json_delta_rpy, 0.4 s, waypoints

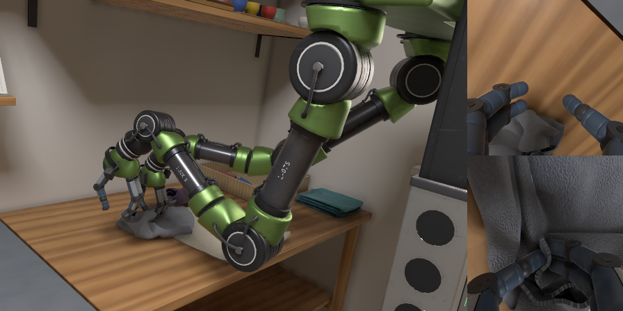R 653 122 30, -14 0 -99, -95 -28 13, 0, tips 0 -8 141, 12 10 144, -12 9 144. L 548 318 127, 7 0 -100, 87 49 6, 39, tips 0 29 146, 12 -27 147, -12 -28 147. Base. Camera -284 892 533, 62 -75 -23, -74 -66 13

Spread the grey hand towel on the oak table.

{"right": {"position": {"x": -4.3, "y": -1.2, "z": 0.0}, "thumb": {"thumb_x": 0.0, "thumb_y": 7.5, "thumb_z": -1.7}, "index": {"index_x": 0.0, "index_y": -7.4, "index_z": -1.1}, "middle": {"middle_x": 0.0, "middle_y": -7.6, "middle_z": -2.0}}, "left": {"position": {"x": 0.2, "y": -0.2, "z": 0.0}, "rotation": {"roll": 0.0, "pitch": -0.1, "yaw": -0.6}, "thumb": {"thumb_x": 0.0, "thumb_y": -0.3, "thumb_z": 0.1}, "index": {"index_x": 0.0, "index_y": -0.1, "index_z": 0.1}, "middle": {"middle_x": 0.0, "middle_y": -0.1, "middle_z": 0.1}}, "base": {"forward": -0.1, "left": 0.6, "turn_left": 0.0}}
